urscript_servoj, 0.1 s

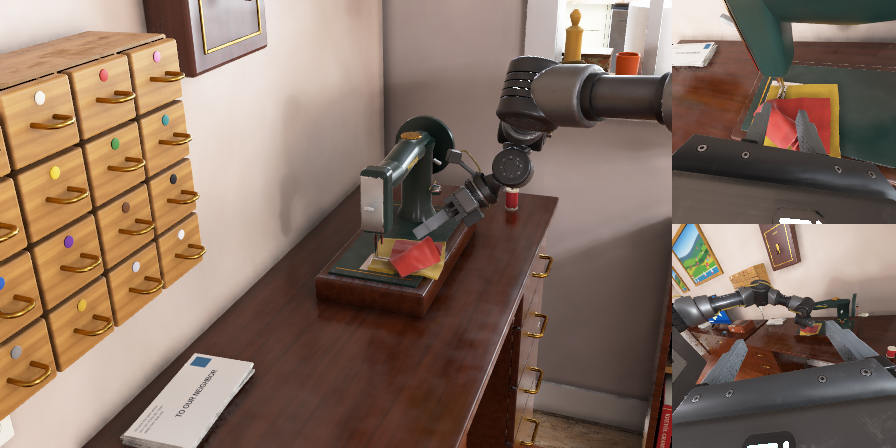R joints 42 42 -15 137 -53 6 -87, 431 -96 438, 21 97 -7, 97 -22 -7, 110. L joints 85 25 -120 67 -84 -42 6, 642 474 124, 31 75 -58, 74 -58 -34, 36. Torso joints 758. Camera -546 1105 743, 85 -33 -41, -37 -93 -4
servoj([0.7265, 0.7297, -0.2609, 2.3837, -0.9309, 0.1099, -1.5172]) # right
rq_move(0) # right
servoj([1.4826, 0.4371, -2.0917, 1.1734, -1.4598, -0.7268, 0.1090]) # left
rq_move(172) # left
set_torso([0.758])

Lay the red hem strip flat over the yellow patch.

servoj([0.7305, 0.7291, -0.2615, 2.3839, -0.9320, 0.1093, -1.5135]) # right
servoj([1.5023, 0.3854, -2.1576, 1.1008, -1.4605, -0.6226, 0.2407]) # left
set_torso([0.757])
